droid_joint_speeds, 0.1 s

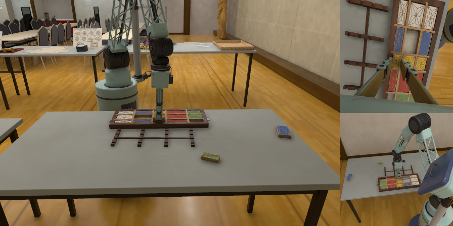R joints 13 28 126 -1 31 122, 574 -126 69, -9 1 -100, -72 69 7, 31. Torso joints 12. Base. Camera 1429 -899 585, -65 64 -41, 71 71 0

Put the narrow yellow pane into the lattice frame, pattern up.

[0.00, 0.03, 0.01, 0.00, -0.04, 0.00, 0.88, 0.000, 0.000, 0.000, 0.00]
